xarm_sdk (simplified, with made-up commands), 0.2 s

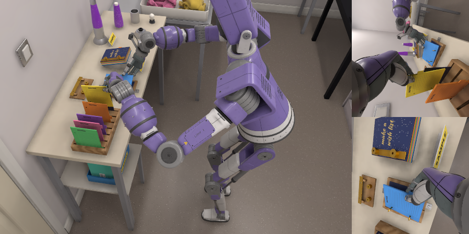R 598 -215 909, 51 73 -45, 4 -54 -84, 7, tips 16 35 124, 21 58 127, 4 56 125, -12 53 122. L 596 51 1068, 74 -15 -66, 11 99 -9, 0, tips 14 -41 124, 19 -55 125, 4 -53 125, -10 -42 56. Base. Camera 183 949 2012, 8 -64 -77, -99 -14 2
right.set_servo_cartesian([597.5, -214.8, 908.9, -118.2, -17.5, -25.5])
right.set_gripper_position(61)
right.move_thumb(16.5, 34.8, 124.1)
right.move_index(21.5, 57.7, 126.8)
right.move_middle(4.3, 55.6, 124.8)
right.move_ring(-11.8, 52.7, 121.7)
left.set_servo_cartesian([595.5, 50.9, 1068.1, -172.1, 48.3, 179.3])
left.set_gripper_position(0)
left.move_thumb(14.2, -40.9, 124.0)
left.move_index(18.5, -54.9, 125.2)
left.move_middle(3.6, -53.1, 124.6)
left.move_ring(-10.0, -42.1, 56.1)
base.move(0.0, 0.0, 0.0)

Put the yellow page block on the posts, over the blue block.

right.set_servo_cartesian([588.9, -227.5, 909.6, -119.2, -17.4, -25.5])
right.set_gripper_position(138)
right.move_thumb(15.7, 31.3, 124.1)
right.move_index(21.5, 62.7, 124.8)
right.move_middle(4.3, 60.6, 124.8)
right.move_ring(-11.7, 60.8, 121.7)
left.set_servo_cartesian([592.3, 50.4, 1128.0, -171.5, 47.7, 179.7])
left.move_thumb(19.5, -74.0, 106.1)
left.move_index(19.8, -35.7, 116.3)
left.move_middle(5.0, -38.2, 115.3)
left.move_ring(-10.0, -42.8, 55.7)
